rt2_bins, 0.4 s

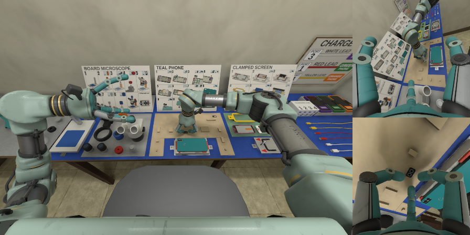R 503 -56 27, 0 0 -100, -100 -2 0, 30, tips 0 -23 132, 20 11 132, -19 12 132. L 405 169 331, 36 -90 -26, -92 -38 3, 142, tips 0 82 147, 71 -41 147, -71 -41 147. Base. Head 0 49. Camera 104 1 600, 66 0 -75, 0 -100 0

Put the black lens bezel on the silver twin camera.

0 127 127 123 130 128 132 199 128 128 128 128 128 128 128 128 128 128 128 128 128 128 128 0 128 128 128 128 128 128 128 128 128 128 128 128 128 128
